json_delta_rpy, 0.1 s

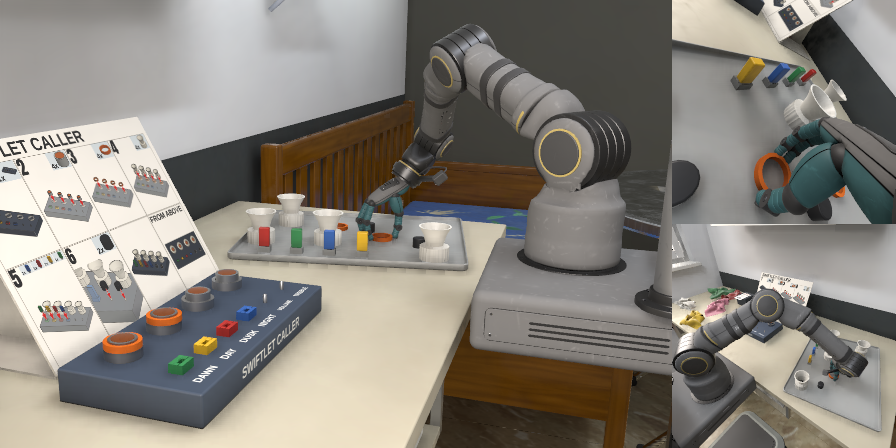R 423 -328 18, 0 0 -100, 87 50 0, 40, tips 13 11 104, 20 63 105, 6 65 105. Base. Camera 73 1064 395, 30 -92 -24, -95 -31 1

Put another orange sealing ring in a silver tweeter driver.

{"arm": {"position": {"x": 2.9, "y": 14.2, "z": 16.5}, "grip": 0.29, "thumb": {"thumb_x": 0.7, "thumb_y": 4.1, "thumb_z": -1.0}, "index": {"index_x": -0.1, "index_y": -1.3, "index_z": 0.0}, "middle": {"middle_x": 0.3, "middle_y": -1.8, "middle_z": -1.0}}}
